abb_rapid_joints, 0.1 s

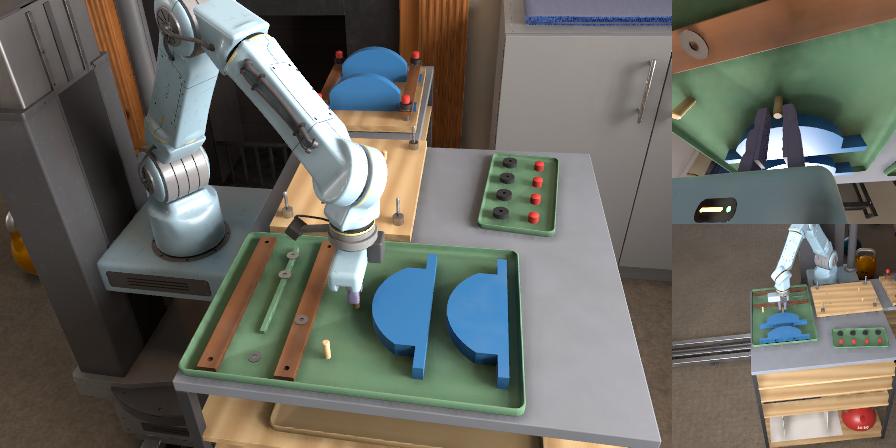R joints 39 28 6 98 -21 63 -49, 480 -285 39, 0 0 -100, -1 100 0, 15. Torso joints 240. Base. Camera 638 -971 654, -21 79 -58, 98 21 -6
MoveAbsJ [38.5,27.9,6.0,98.5,-20.7,62.9,-48.7], vmax, fine, tool0;
g_MoveTo 15.4;
Set_torso [239.6];
Set_base [0.0,0.0,0.0];

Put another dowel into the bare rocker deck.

MoveAbsJ [38.6,28.1,6.0,98.7,-20.6,62.3,-48.6], vmax, fine, tool0;
